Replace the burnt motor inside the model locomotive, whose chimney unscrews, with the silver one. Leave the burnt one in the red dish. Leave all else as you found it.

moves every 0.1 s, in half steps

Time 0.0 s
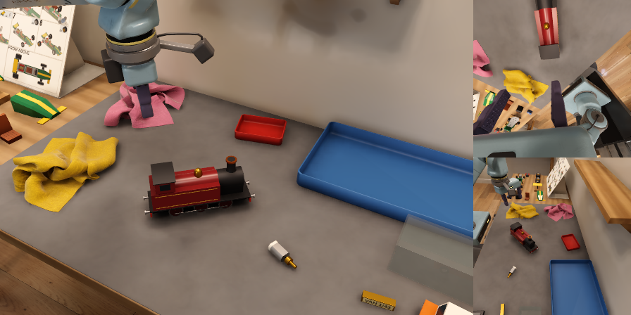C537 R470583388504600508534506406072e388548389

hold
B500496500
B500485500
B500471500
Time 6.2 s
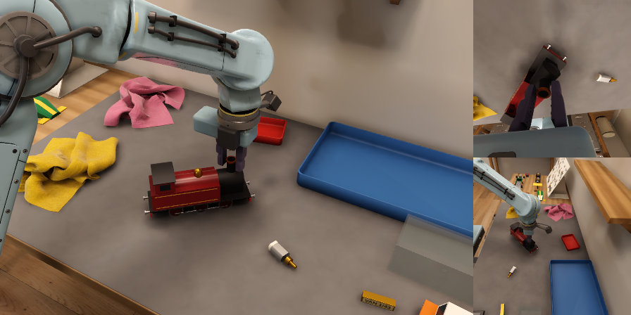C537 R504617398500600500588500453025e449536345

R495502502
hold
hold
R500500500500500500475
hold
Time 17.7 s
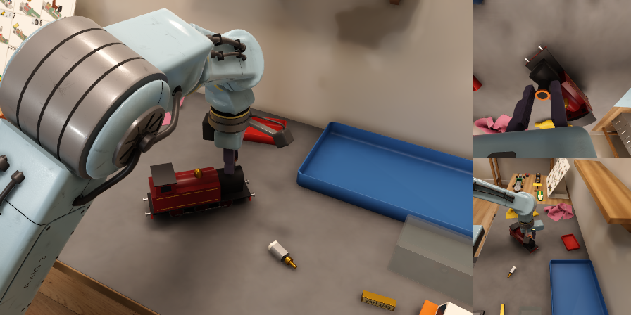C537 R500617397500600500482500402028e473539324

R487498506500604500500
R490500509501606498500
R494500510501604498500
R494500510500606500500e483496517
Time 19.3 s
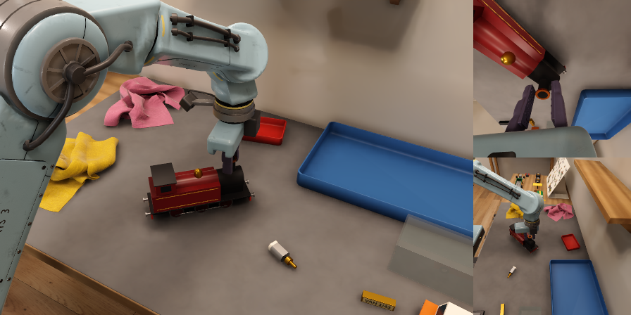C537 R502617403500600500538500592028e458537340

R509500493500610500500
R508500490500610500500
R506500490500610500500
R503500488501608498500
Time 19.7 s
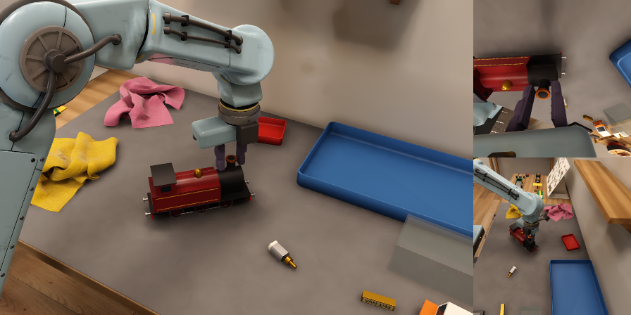C537 R504617401500600500594500534028e454537343

R501500487501608498500
R498498488500598500500
R500500489500582500500e488498502
R498502493500552500500
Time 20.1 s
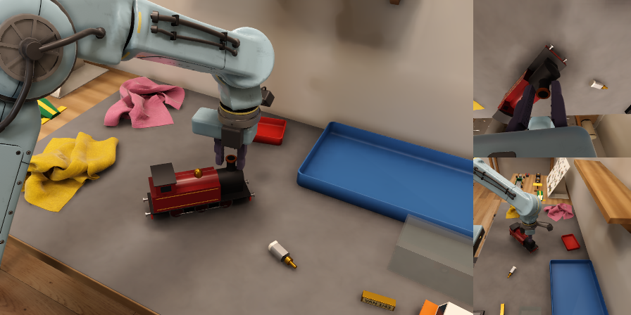C537 R504617399500600500592500462028e450536345

R499500497500522500500
hold
hold
hold
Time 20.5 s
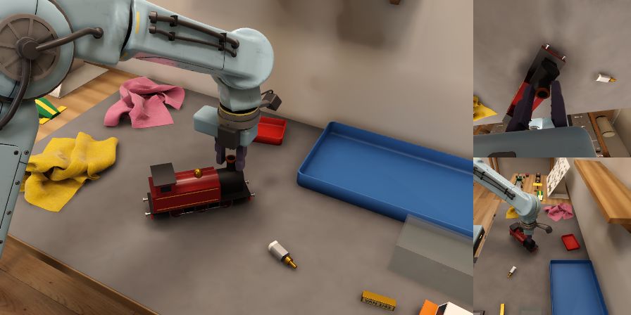C537 R504617398500600500588500453028e449536345

R495500502500500500497
R491500505500500500472
hold
hold
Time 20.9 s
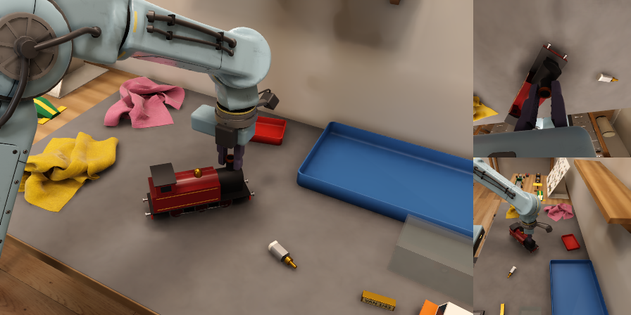C537 R503617399500600500588500453019e449536345

hold
R499500502500496500500
R501500503500472500500
R500500504500442500500
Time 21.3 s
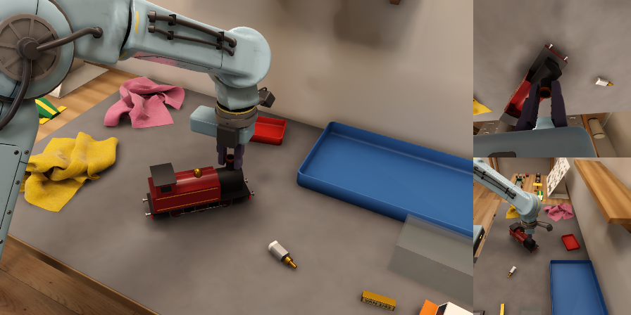C537 R503617400500600500594500467018e449536345

R500500504500418500500
R500500506500402500500
R499500508500392500500
R496500509499392502500
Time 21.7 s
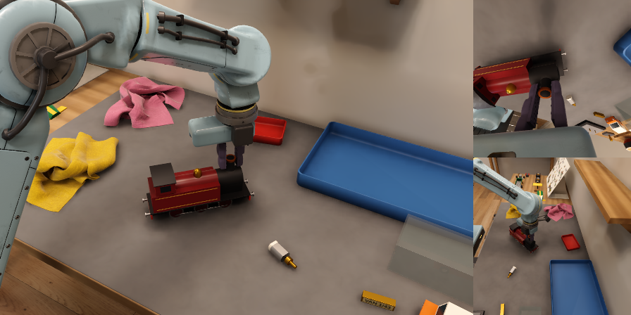C537 R503617401500600500592500540018e453537343

R495500507499394502500
R493500506500392500500e521500485
R492500503500392500500e521500485
R492500503499394502500
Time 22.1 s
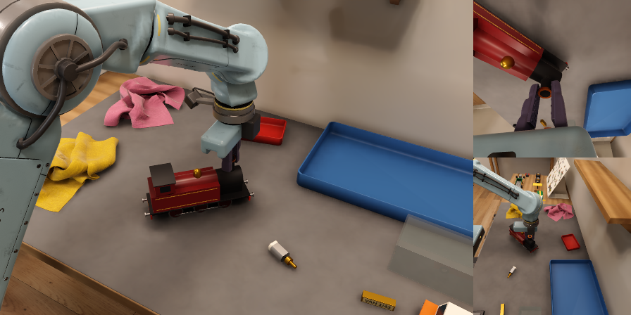C537 R502617402500600500534500594018e457537340

R490500503500392500500
R492500499500392500500
R493500497498392499500
R493500497500392500500
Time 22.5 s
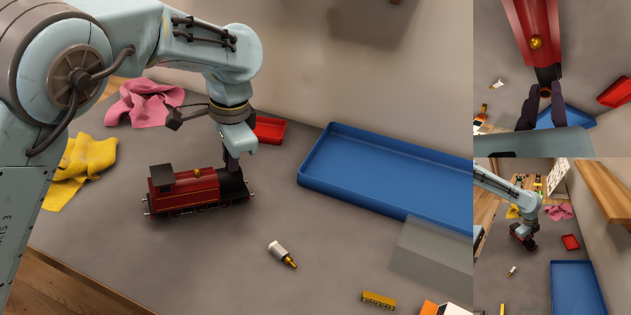C537 R500617402500600500454500589018e460537337

R493500495500392500500e519500480
R494500493498394499500e521502480
R497500492500394500500
R497500490500392500500
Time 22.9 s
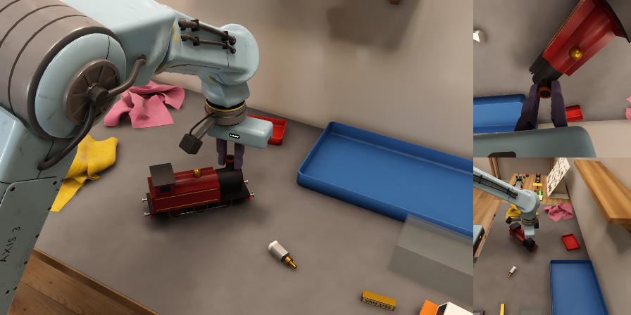C537 R498617401500600500404500527018e464537333

R500502489500392500500
R501502492499394502500
R504502491499392502500
R506502491500396500500
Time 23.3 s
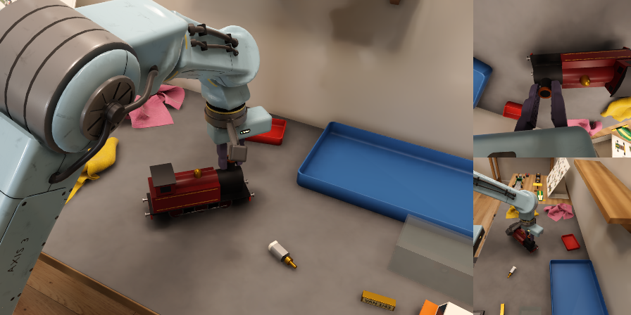C537 R499616399500600500414500449018e467537329

R507502492500396500500
R507502494499398502500e531512482
R508502497499398502500
R508502497499410502500
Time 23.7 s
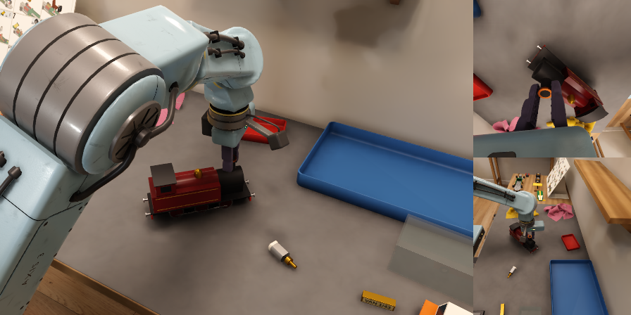C537 R500616398500600500466500406018e473539325

R507502498500424500510
R504502500500450500509
R502500501497480501500
hold
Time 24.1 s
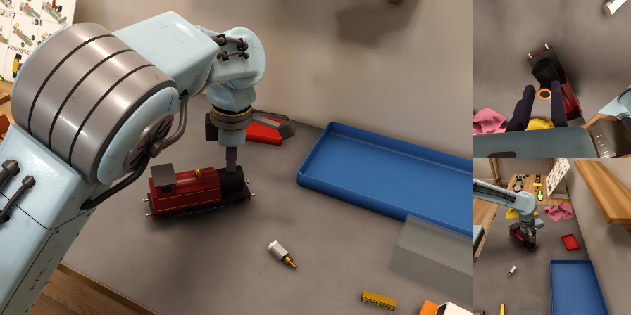C537 R501616397500600500504500400028e475541324

R500500500500502500500
R499500497502514501500
R496500494500534500500
R493500495500562500500
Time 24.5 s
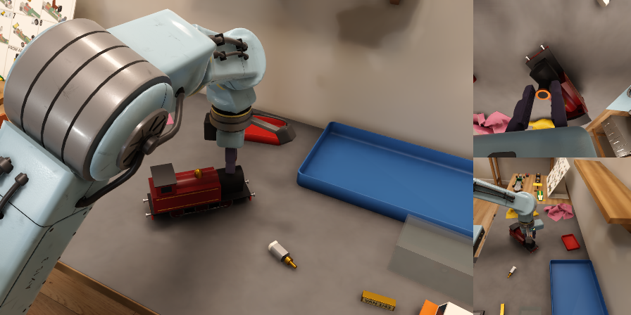C537 R501617397500600500485500401028e474540324

R488500502501588498500
R488500504501602498500
R491500507500602500500e480492513
R492500510500604500500e483496517
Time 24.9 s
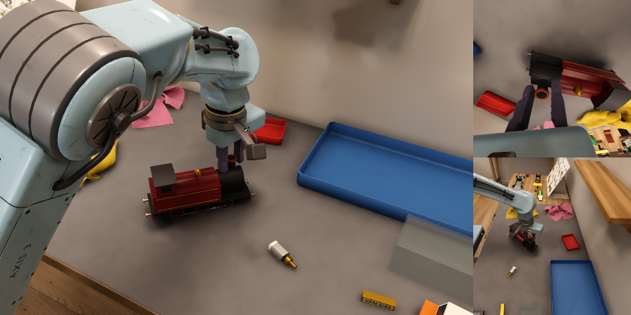C537 R498617398500600500421500438028e469537326

R494500510500606500500e482496519
R495498513500604500500
R499500513501602498500
R501500513499606497500
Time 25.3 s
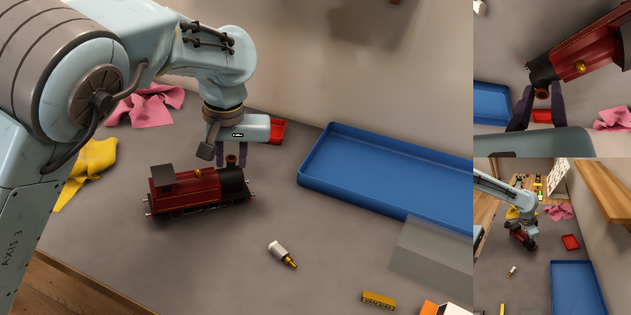C537 R497617401500600500401500513028e464536331

R502500512500606500500
R506500513500608500500
R509500510500610500500
R510500508500610500500
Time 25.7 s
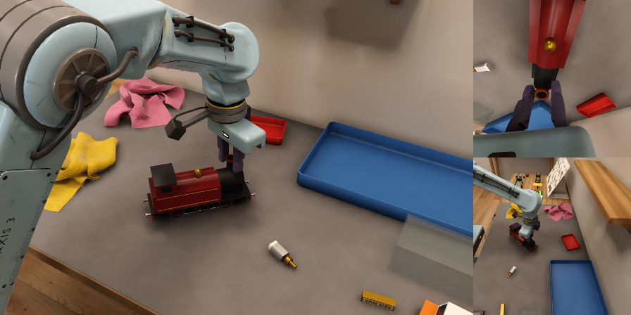C537 R499617403500600500443500582028e461537336

R511500504500608500500
R511500504500608500500e492504514
R513500501500608500500e493504512
R513500499500608500500e490502513
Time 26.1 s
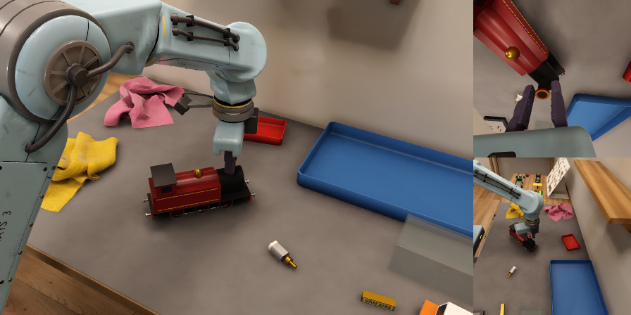C537 R501617403500600500512500599028e458537339

R510500496500610500500
R509500493500608500500
R508500490500608500500
R506500490500610500500
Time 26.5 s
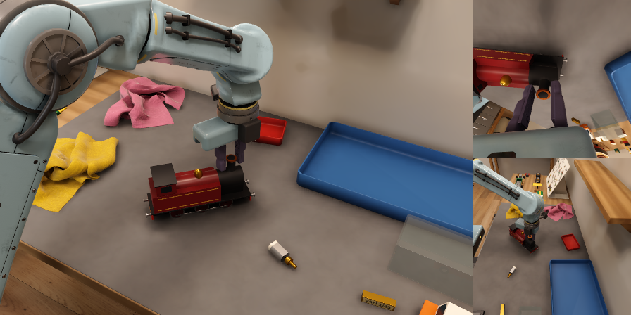C537 R504617402500600500587500549028e455537342

R504500489500610500500
R503500488500610500500
R501500487500606500500
R497500490500586500500
